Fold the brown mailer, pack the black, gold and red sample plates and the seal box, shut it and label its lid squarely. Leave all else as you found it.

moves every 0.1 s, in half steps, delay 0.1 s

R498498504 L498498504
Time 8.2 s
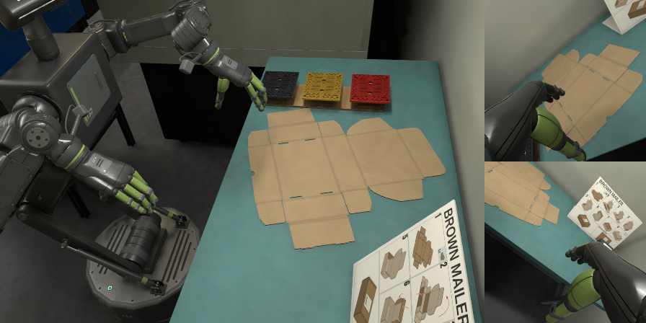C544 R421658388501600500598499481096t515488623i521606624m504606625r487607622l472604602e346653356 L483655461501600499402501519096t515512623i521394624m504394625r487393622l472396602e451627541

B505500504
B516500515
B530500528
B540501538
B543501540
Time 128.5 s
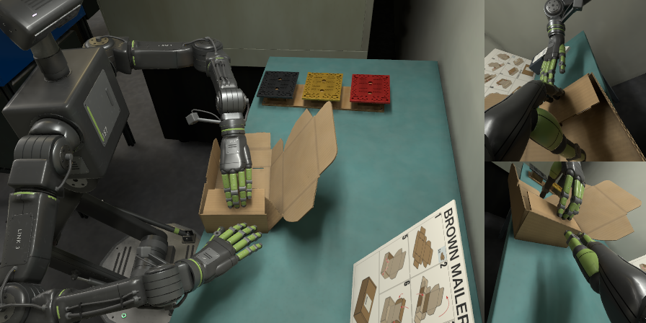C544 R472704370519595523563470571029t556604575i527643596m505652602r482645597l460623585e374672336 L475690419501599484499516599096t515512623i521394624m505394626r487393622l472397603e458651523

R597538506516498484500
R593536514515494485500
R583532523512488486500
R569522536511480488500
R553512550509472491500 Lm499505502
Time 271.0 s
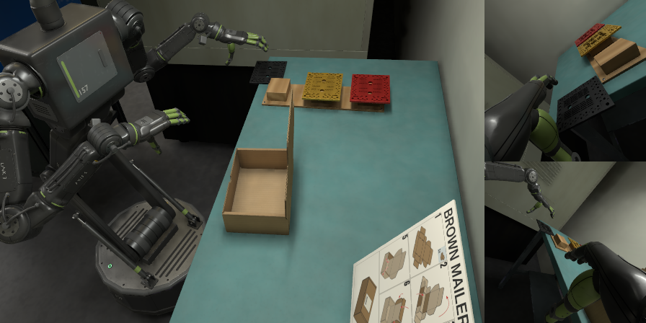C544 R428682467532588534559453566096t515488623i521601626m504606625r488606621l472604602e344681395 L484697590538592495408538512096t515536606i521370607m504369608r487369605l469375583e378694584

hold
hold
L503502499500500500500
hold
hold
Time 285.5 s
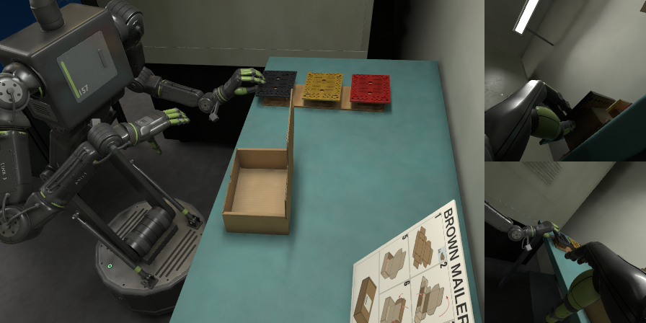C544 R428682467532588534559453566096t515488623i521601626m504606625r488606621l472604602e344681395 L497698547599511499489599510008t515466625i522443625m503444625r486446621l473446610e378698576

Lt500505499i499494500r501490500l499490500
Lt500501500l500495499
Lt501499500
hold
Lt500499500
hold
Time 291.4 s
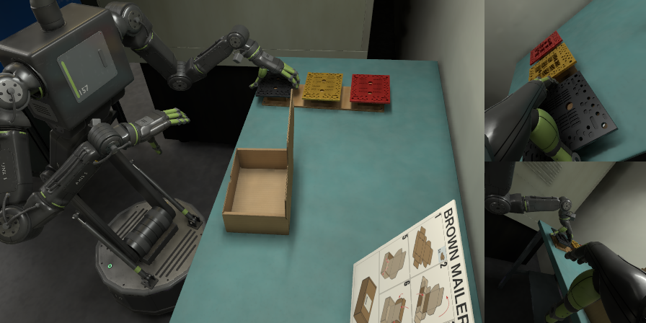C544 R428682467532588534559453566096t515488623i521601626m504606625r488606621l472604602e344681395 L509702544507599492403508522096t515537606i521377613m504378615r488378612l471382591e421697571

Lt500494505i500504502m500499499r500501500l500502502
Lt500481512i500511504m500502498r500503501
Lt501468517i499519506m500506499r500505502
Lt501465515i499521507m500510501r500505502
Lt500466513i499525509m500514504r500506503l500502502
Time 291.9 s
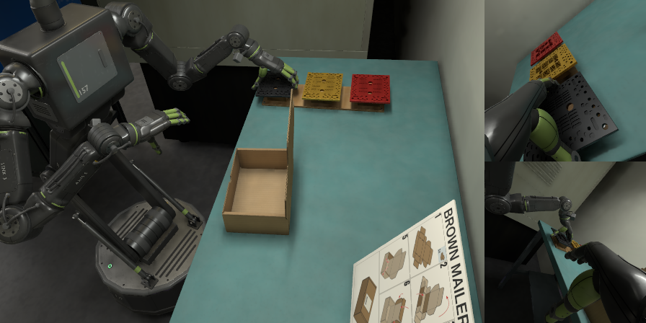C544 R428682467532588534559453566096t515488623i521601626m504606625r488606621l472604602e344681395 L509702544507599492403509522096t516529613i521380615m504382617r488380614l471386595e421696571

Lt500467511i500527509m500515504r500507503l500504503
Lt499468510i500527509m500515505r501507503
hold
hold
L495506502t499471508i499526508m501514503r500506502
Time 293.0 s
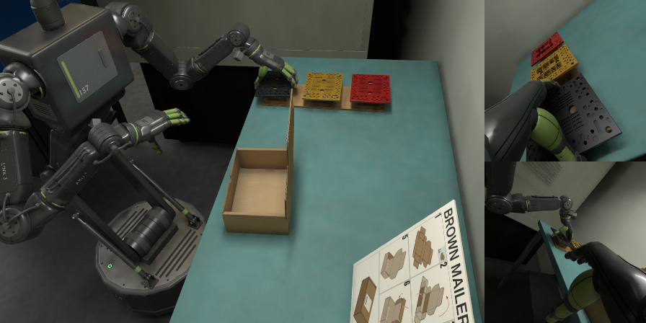C544 R428682467532588534559453566096t515488623i521601626m504606625r488606621l472604602e344681395 L509701544506600492403508522096t515520618i521384618m504387620r488385616l472390598e422696572

L498478499t498475507r500505502
hold
L497488501
L497492501
hold
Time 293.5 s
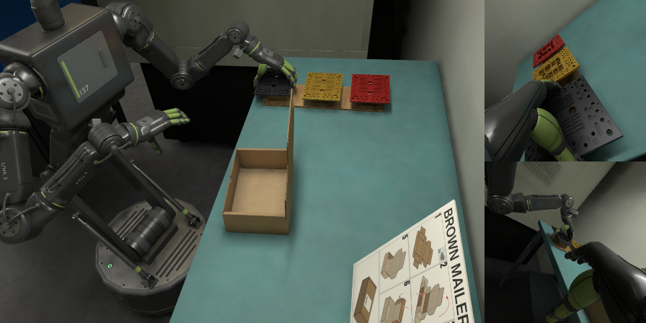C544 R428682467532588534559453566096t515488623i521601626m504606625r488606621l472604602e344681395 L509698544507599492403508522096t514523617i522387619m504389621r488387617l472390598e423695572

L498492499
L498474499t501474508m500512502r500505502
L499452497
R496498498 L499434490501500498500e539484492
R496498495 L495432477503500499500
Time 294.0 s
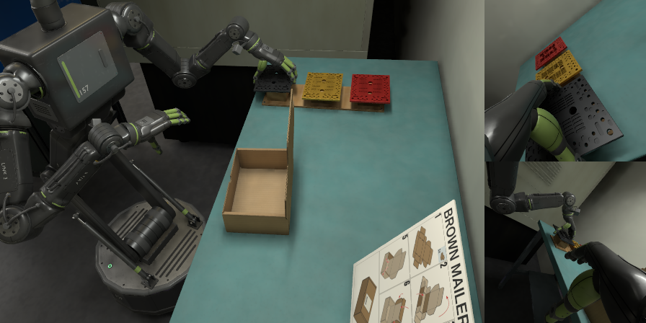C544 R428682467532588534559453566096t515488623i521601626m504606625r488606621l472604602e344681395 L509693544507599492403508522096t515523617i522387619m504389621r488387617l472390598e426694572

R494498490 L488452443505498498500t499475508
R494498485499500497500 L480476411508496498500t499476507i499521505
R492498482 L475490392508496498500
R491496479501500498500 L472492389506498497500t499477507i499520505m500510502
R491496479 L471492391t499476507i499521505m500511501r500505502
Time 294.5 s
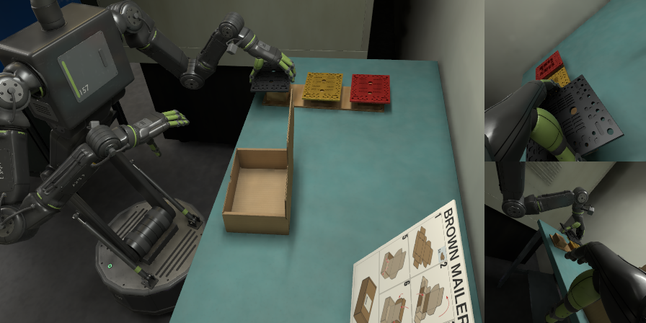C544 R428682465533588534559453566096t515488623i521601626m504606625r488606621l472604602e341679393 L506684527508600498402509520096t516523617i521387619m504389621r488387617l472390598e435692563

R493498480 L469492391501500498500t499474508i499523506m501512502
R493498480 L469490391
R493498480503500499500 L469488394497500501500
R493500480 L469486394
R492502482502500501500 L470486392495500502500t497475507i500521505r500505502e522480439
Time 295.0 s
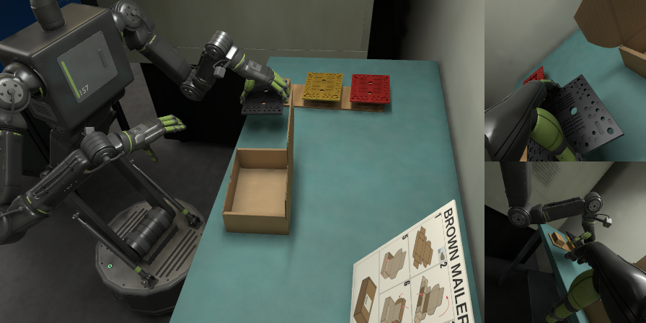C544 R426682459533588535559452565096t515488623i521601626m504606625r488606621l472604602e336676390 L499682497510600499402510520096t516524617i521387619m504390622r488388618l472390598e439692545

R491502484502498501500 L473486391t497477507m500511501e539466458
R493502484 L477488393496500503500e546456462
R495502488 L477490393e545450456
R494502490502500501500 L477492393498498504500t497475508i500522506m500512502r501506502e540446449
R495502488 L478496394e534444443
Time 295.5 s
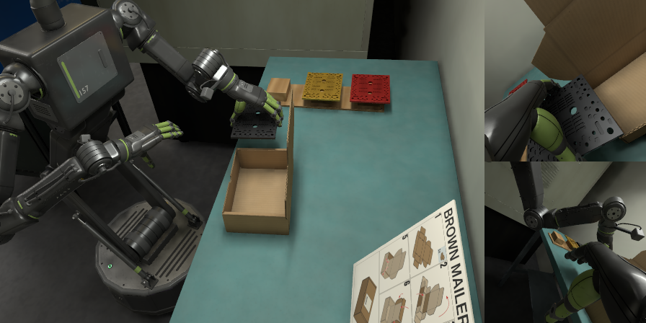C544 R425683454533587537558451565096t515488623i521601626m504606625r488606621l472604602e332673388 L492680467508600497402509519096t516523617i521387619m504390621r488388618l472390598e448683531

R496500491 L479498393496498503500e525444438
R497500494497500501500 L479502393495498502500t497476507i499521505m501510501e505456429
R498496495 L478506394496498500500t502464508i499522506m500510502r500502501l500505503e484468421
R498494495497502501500 L477516393496498500500t502514496i500483497m500488499r499494499l501500500e479468422
R500492496496502500500 L478518403494498499500t501519495l500499499e487458436
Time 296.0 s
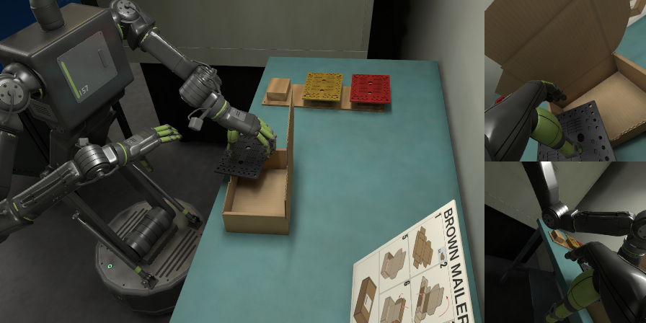C544 R424683451532587536558452565096t515488623i521601626m504606625r488606621l472604602e330672388 L487681437507600496402508516079t514499625i521409625m504400623r489393620l472391599e451670512

R501494498 L489510446e496472466
L498502487e499492490
Le500502500
Lt500501500
hold
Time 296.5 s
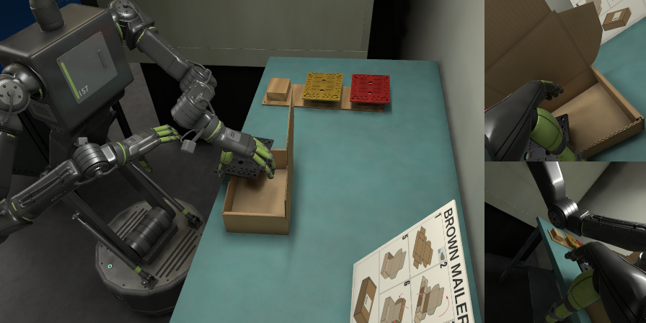C544 R424682450532588534559453565096t515488623i521601626m504606625r488606621l472604602e331671387 L484683424508599493401509514096t515517620i521389621m504388622r488387619l472390598e450664504

hold
L495472504t500505497i500492494m500492494r500492494l500494495e515478502
L493450512500502500500t500514492i500482486m500482486r500485488l499487488e531458506
L499458531502508501500t500517488i500483487r500487490l499489490e538466526
L504486550504514505500t498512490r500492493l498492491e534492546
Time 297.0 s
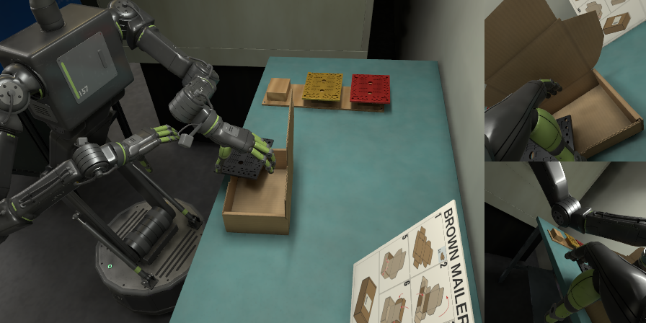C544 R424682450532588535559453565096t515488623i521601626m504606625r488606621l472604602e330671387 L484678425508599493402509515096t515524617i521381615m504379616r488380613l471384593e453660505

L508504564507518508500t500505494r500495495l499496495e532506561
L509514571507520508500t500502497e535502574
L510518574508520507500l500499499e530504578
L508516568508520507500e520508571
L504510543504512505500
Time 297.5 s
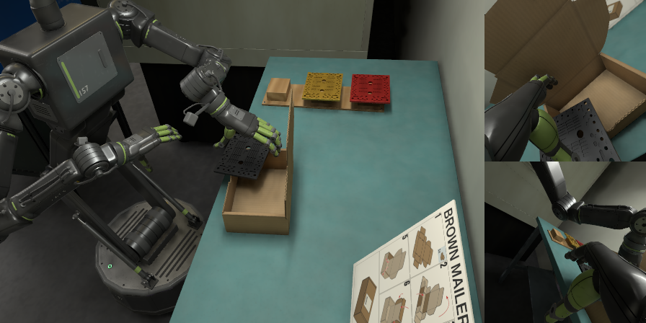C544 R424682450532588534559453566096t515488623i521601626m504606625r488606621l472604602e330671387 L485679441502600498405503531096t515536606i521370607m504370608r487370604l469375583e462659522

hold
hold
hold
hold
hold
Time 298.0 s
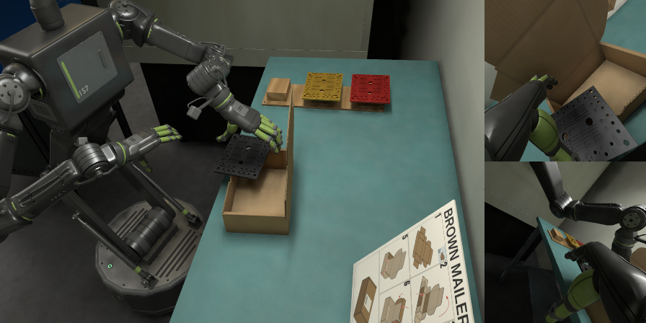C544 R424682450532588534559453565096t515488623i521601626m504606625r488606621l472604602e330671387 L486681446500600500407500536096t515536606i521370607m504370608r487369604l469375584e464661528

L502498505
L501498507
hold
hold
L501498503
hold
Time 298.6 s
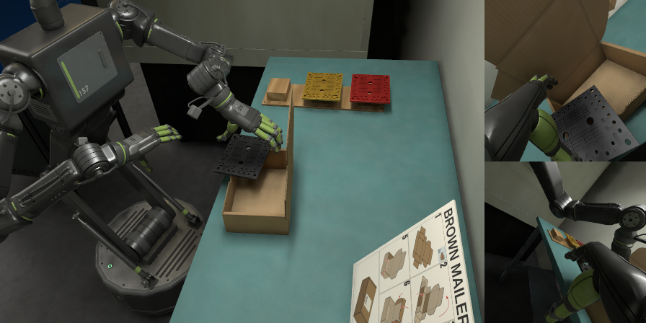C544 R424682450532588534559453565096t515488623i521601626m504606625r488606621l472604602e330671387 L486681447500600500407500536096t515536606i521370607m504370608r487369604l469375584e464661528

L494504503496500498500
L481520505491498495500
L474532506488496493500
L475534504488498493500
L482532504492498493500
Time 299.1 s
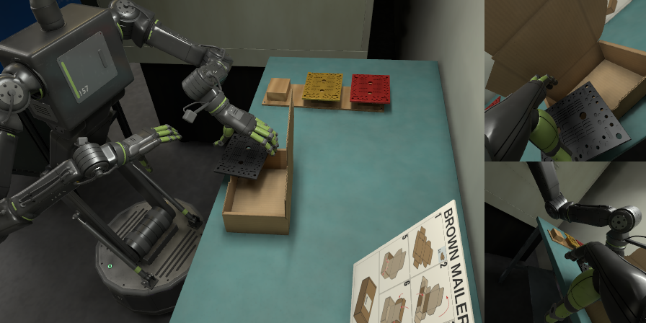C544 R424682450532588534559453565096t515488623i521601626m504606625r488606621l472604602e330671387 L483686447504600494406506535096t515536606i521370607m504370608r487369604l469375584e462665531

L491530504
L496528503
L499526502
L501520503
L498510504
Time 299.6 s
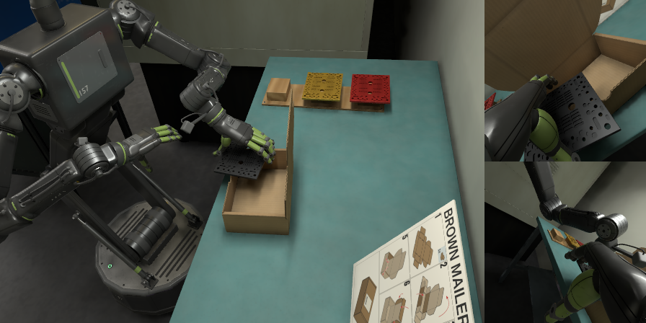C544 R424682450532588534559453565096t515488623i521601626m504606625r488606621l472604602e330671387 L481694447506599491406509534096t515537606i521370607m504370608r487369604l469375584e459670534

hold
L501500503
hold
hold
Li500512509m500511509r500510509l502508509
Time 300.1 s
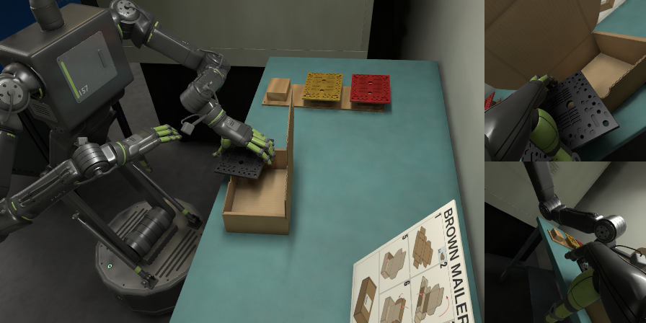C544 R424682450532588534559453565096t515488623i521601626m504606625r488606621l472604602e330671387 L481695448506599492406509534096t515537606i521370607m504370608r487369604l469375584e459671534

Li500513510m500512510r500512510l502509510
Li500513510m500512510r500511509l502509509
Lt500496503i500503502m500504503
Lt500484511i499510504m500502499r500502501
Lt500470516i499518506m500506499r500504502
Lt500464516i499522507m500509500r500506502
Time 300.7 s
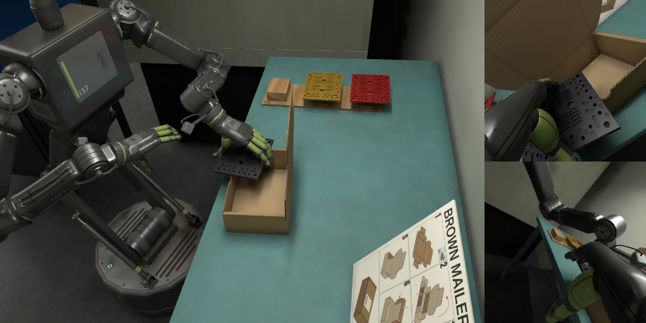C544 R424682450532588534559453565096t515488623i521601626m504606625r488606621l472604602e330671387 L481694447507599491406510534096t516535608i521377614m504381618r487379613l472386595e459671534

Lt500467514r500507503
Lt500468511i500526509m500514503r501508503l500502502
Lt499471509i500526509m500514504
Lt499472509l500503502
hold
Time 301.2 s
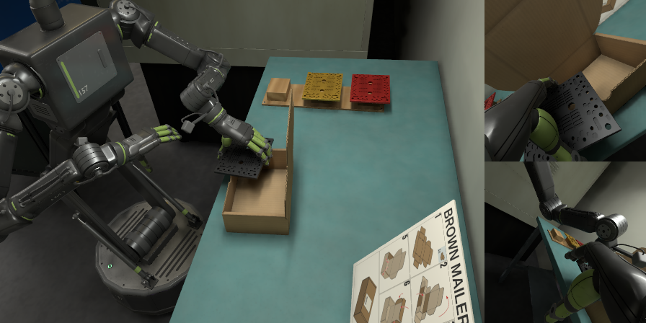C544 R424682450532588534559453565096t515488623i521601626m504606625r488606621l472604602e330671387 L481693447506599491406509534096t517522617i521381615m504384618r488381614l472387596e459670534

L498508504500500500500
L498506504t498475508l500501501
L498504504
L496502503
L496498503t498477507r500505502l500502501
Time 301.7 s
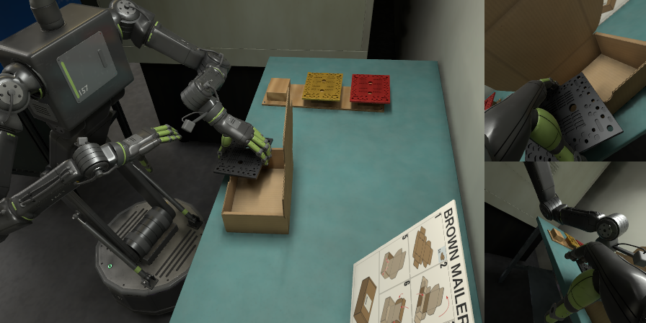C544 R424682450532588534559453565096t515488623i521601626m504606625r488606621l472604602e330671387 L481693447506599491406508534096t515520618i521384616m504386619r488383615l472388597e459670534

L498492504
L498484504e507490499
L498482504t499477506m501511502r500504502l499501501
L499486502
hold
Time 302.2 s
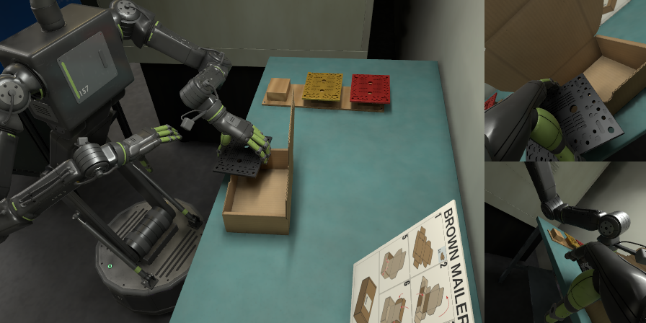C544 R424682450532588535559453565096t515488623i521601626m504606625r488606621l472604602e330671387 L481691448506599492406508534096t514522618i521385617m504388619r488385615l472390598e460669534

L499492502
Lr500504502l500501501
L499490502
L499480502
L499470502t500477508m500509502r499505502
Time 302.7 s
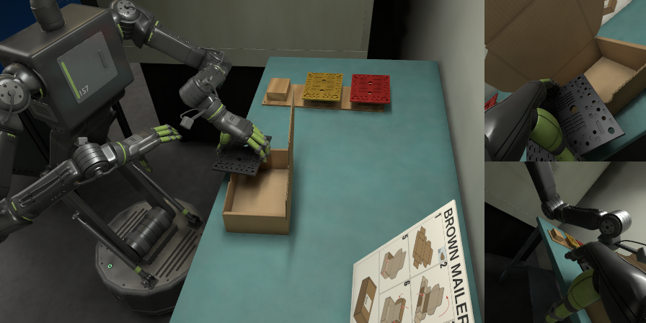C544 R424682450532588534559453565096t515488623i521601626m504606625r488606621l472604602e330671387 L481690448506599491406509534096t514521618i521386618m505389620r488386617l472391599e461668534

L500468500
L501472494500498500500
L503480486500496500500t500467508i499528508m500517505l500505503
L504492477500492500500t502464502i499515505m500506503r501501501l500499499
L505496466500490500500t501517495i500482497m499489499r500497500
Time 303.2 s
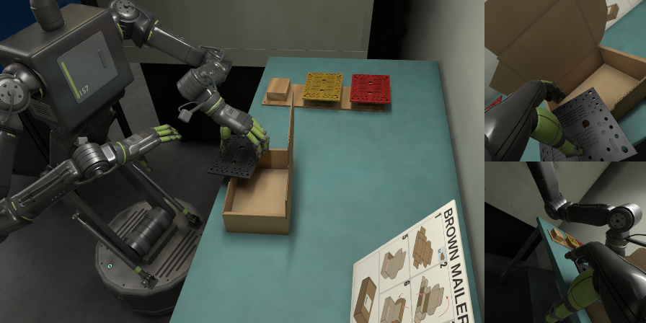C544 R424682450532588534559453566096t515488623i521601626m504606625r488606621l472604602e330671387 L482683446506599491406509532082t514500625i521406624m505399623r487391618l472392600e461666530

L505498466500490500500t500528494
hold
Lr500499500
L500498504
hold
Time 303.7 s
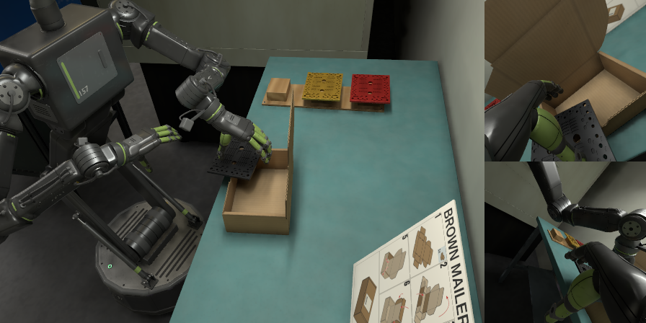C544 R424682450532588535559453565096t515488623i521601626m504606625r488606621l472604602e330671387 L483683439507599492404509526096t515517620i521389621m504389622r487388618l472390598e460664523

hold
L486494517499502497500t500502499i500498499m500497499r500498498l500498499
L474492534499506493500
L470490543500508491500t500502499
L468492542501506494500
